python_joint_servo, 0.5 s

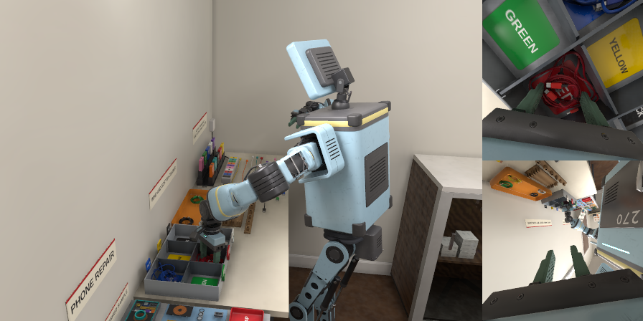R joints 84 79 -72 118 -17 59 -85, 345 -202 353, -10 98 -20, -99 -12 -9, 31. L joints 74 104 -101 116 -105 54 -86, 213 558 26, 1 5 -100, 97 -23 0, 69. Torso joints 507. Base. Camera -604 1449 872, 57 -74 -35, -78 -62 3
right.servo_j([1.458, 1.371, -1.263, 2.051, -0.300, 1.023, -1.484])
right.gripper.move(0.031)
left.servo_j([1.291, 1.817, -1.767, 2.021, -1.837, 0.949, -1.506])
left.gripper.move(0.069)
torso.move(0.507)
base.move(0.000, 0.000, 0.000)

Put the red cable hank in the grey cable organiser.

left.servo_j([1.287, 1.812, -1.772, 2.020, -1.848, 0.942, -1.496])
left.gripper.move(0.084)
